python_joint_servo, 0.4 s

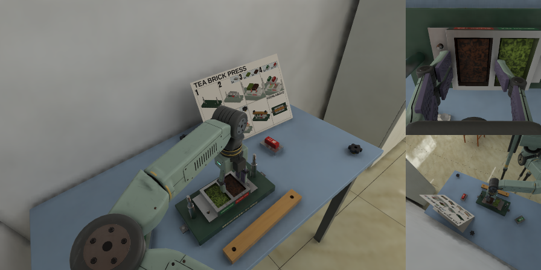R joints -33 106 86 113 74 87 -72, 629 -194 81, 1 0 -100, 15 99 0, 62. Torso joints 618. Base. Camera 326 114 665, 61 -45 -65, -67 -74 -12
arm.servo_j([-0.568, 1.848, 1.509, 1.978, 1.298, 1.513, -1.262])
arm.gripper.move(0.062)
torso.move(0.618)
base.move(0.000, 0.000, 0.000)

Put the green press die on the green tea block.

arm.servo_j([-0.631, 1.855, 1.467, 1.926, 1.274, 1.561, -1.094])
arm.gripper.move(0.042)
